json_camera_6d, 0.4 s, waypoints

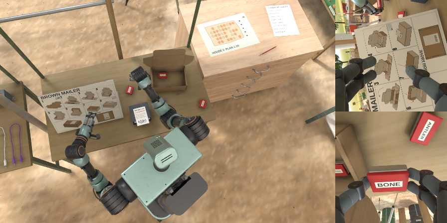R -179 -217 1631, -9 -5 99, -99 6 -9, 52, tips 0 -39 146, 12 31 147, -12 31 147. L -409 40 1390, 13 -65 75, -20 72 66, 44, tips 0 31 145, 12 -30 147, -12 -30 146. Base. Camera 1601, 6 -32 -95
{"right": {"position": [-0.179, -0.217, 1.631], "rotation": [0.055, 0.997, 0.060, -0.994, 0.061, -0.087], "gripper": 0.052, "thumb": [0.000, -0.039, 0.146], "index": [0.012, 0.031, 0.147], "middle": [-0.012, 0.031, 0.147]}, "left": {"position": [-0.409, 0.040, 1.390], "rotation": [0.971, 0.238, 0.034, -0.200, 0.723, 0.662], "gripper": 0.044, "thumb": [0.000, 0.031, 0.145], "index": [0.012, -0.030, 0.147], "middle": [-0.012, -0.030, 0.146]}, "base": [0.000, 0.000, 0.000]}

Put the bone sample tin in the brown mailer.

{"right": {"position": [-0.027, -0.220, 1.650], "rotation": [0.061, 0.997, 0.057, -0.994, 0.065, -0.084], "gripper": 0.036, "thumb": [0.000, -0.029, 0.145], "index": [0.012, 0.024, 0.146], "middle": [-0.012, 0.023, 0.145]}, "left": {"position": [-0.407, 0.039, 1.390], "rotation": [0.971, 0.238, 0.037, -0.202, 0.723, 0.660], "gripper": 0.044, "thumb": [0.000, 0.031, 0.145], "index": [0.012, -0.030, 0.146], "middle": [-0.012, -0.030, 0.146]}, "base": [0.000, 0.000, 0.000]}
